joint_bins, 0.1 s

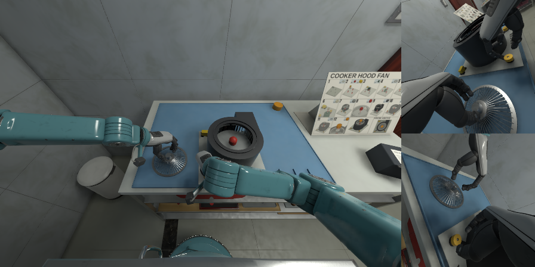R joints 49 18 -73 127 9 -106 54, 382 -23 862, 6 -16 -99, 93 36 0, 20, tips 15 22 124, 16 71 125, 6 44 73. L joints 101 50 -117 119 52 -36 43, 458 136 871, 0 0 -100, -70 71 0, 34, tips 15 -23 124, 24 -72 125, 7 -72 125. Torso joints 281. Base. Head 0 49. Camera 157 0 1333, 66 0 -75, 0 -100 0

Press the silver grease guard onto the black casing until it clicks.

137 127 137 136 141 117 126 52 128 128 128 127 128 128 128 128 128 128 128 128 128 128 128 128 93 128 128 128 128 128 128 128 128 128 128 128 128 128 128 128
